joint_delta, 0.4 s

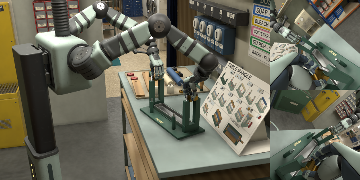R joints 126 24 -25 76 -66 -49 -74, 483 -321 1044, 0 1 -100, 0 100 1, 23, tips 13 18 105, 17 54 106, 3 53 105, -11 53 102. L joints 120 7 37 82 -3 -41 -82, 506 -27 1045, -1 0 -100, 13 99 0, 24, tips 13 -20 104, 18 -56 105, 4 -56 105, -10 -55 102. Torso joints 815. Base. Camera -379 -1308 1605, 47 80 -38, 85 -52 -3

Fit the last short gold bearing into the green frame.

R476498499499505520482485t500527491i499484495m500492496r501496498 L480498497501502518486485t501474491i499514496m500506498r500505498 B500500500
